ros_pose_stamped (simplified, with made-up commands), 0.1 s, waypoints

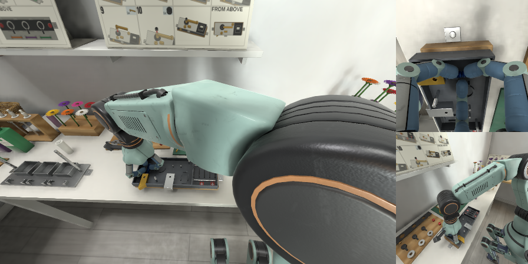R 339 408 36, 0 1 -100, 85 -53 0, 14, tips 0 -15 131, 13 4 130, -15 9 131. Base. Head 3 45. Camera 103 213 468, 70 3 -71, 5 -100 0
pose: {position: {x: 0.3385, y: 0.4079, z: 0.0357}, orientation: {x: -0.876, y: -0.483, z: -0.002, w: 0.002}}
gripper: {position: 0.0144}
thumb: {thumb_x: 0.0000, thumb_y: -0.0145, thumb_z: 0.1306}
index: {index_x: 0.0131, index_y: 0.0043, index_z: 0.1299}
middle: {middle_x: -0.0149, middle_y: 0.0088, middle_z: 0.1309}
base: {forward: 0.0000, left: 0.0000, turn_left: 0.000}
head: {pan: 0.046, tilt: 0.791}

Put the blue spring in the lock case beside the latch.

pose: {position: {x: 0.3386, y: 0.4091, z: 0.0358}, orientation: {x: -0.876, y: -0.482, z: -0.005, w: 0.005}}
gripper: {position: 0.0183}
thumb: {thumb_x: 0.0000, thumb_y: -0.0177, thumb_z: 0.1316}
index: {index_x: 0.0143, index_y: 0.0057, index_z: 0.1304}
middle: {middle_x: -0.0163, middle_y: 0.0092, middle_z: 0.1315}
base: {forward: 0.0000, left: -0.0004, turn_left: 0.000}
head: {pan: 0.039, tilt: 0.793}
